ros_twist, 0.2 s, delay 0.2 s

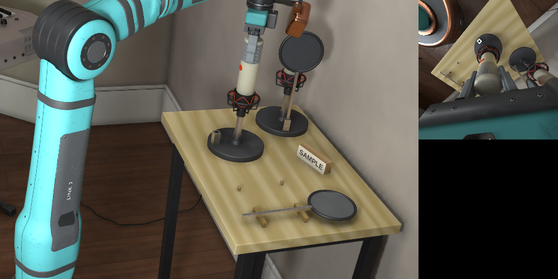R 547 359 269, 0 0 -100, 38 93 0, 45. Camera 50 -1130 944, 23 83 -51, 97 -20 12

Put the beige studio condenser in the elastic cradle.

twist: {linear: {x: -0.001, y: 0.002, z: -0.050}, angular: {x: 0.00, y: 0.00, z: 0.00}}
gripper: {position: 0.035}
